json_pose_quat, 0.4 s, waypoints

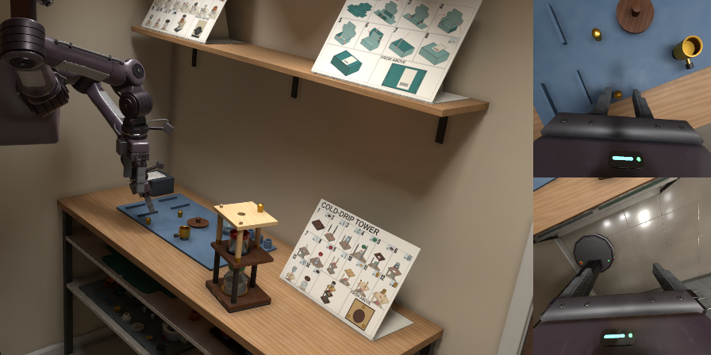R 269 -396 415, 0 0 -100, 0 -100 0, 110. L 503 169 83, 35 -6 -93, -17 -98 0, 38. Base. Camera -166 -1895 997, 46 82 -33, 88 -46 10
{"right": {"position": [0.269, -0.396, 0.415], "rotation": [0.001, -1.000, 0.000, 0.001], "gripper": 0.110}, "left": {"position": [0.503, 0.169, 0.083], "rotation": [0.016, 0.980, -0.086, 0.180], "gripper": 0.038}, "base": [0.000, 0.000, 0.000]}

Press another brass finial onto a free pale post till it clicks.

{"left": {"position": [0.494, 0.179, 0.070], "rotation": [0.016, 0.980, -0.085, 0.178]}}
